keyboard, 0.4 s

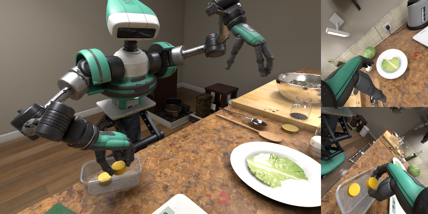R -119 363 421, 13 99 1, 70 -10 70, 33, tips 15 24 124, 24 72 125, 6 71 125, -11 43 56, -22 42 51. L 265 142 607, 0 100 0, -67 0 75, 96, tips 15 12 123, 21 -106 124, 4 -106 125, -13 -107 122, -28 -104 102. Camera 1338, 0 41 91, 100 1 0

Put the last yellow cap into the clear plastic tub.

R> f35 x15
